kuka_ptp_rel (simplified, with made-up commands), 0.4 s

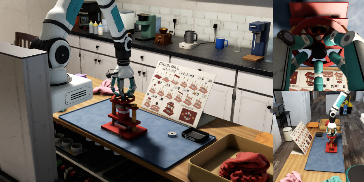R joints -5 31 118 0 30 -26, 515 44 209, 1 0 -100, 86 51 0, 42, tips 0 -29 147, 27 -9 146, 17 23 146, -17 23 146, -27 -9 146. Torso joints 880. Base. Camera -710 -1021 804, 73 59 -34, 63 -78 0

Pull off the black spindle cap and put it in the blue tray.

PTP_REL {A1 0.00, A2 0.21, A3 -0.03, A4 0.00, A5 -0.18, A6 0.00}
GRIP(33.7)
SET_thumb({thumb_x 0.0, thumb_y 5.4, thumb_z 0.0})
SET_index({index_x -4.4, index_y 1.0, index_z -0.1})
SET_middle({middle_x -2.7, middle_y -3.7, middle_z 0.0})
SET_ring({ring_x 3.2, ring_y -4.4, ring_z -0.1})
SET_little({little_x 4.3, little_y 2.2, little_z -0.1})
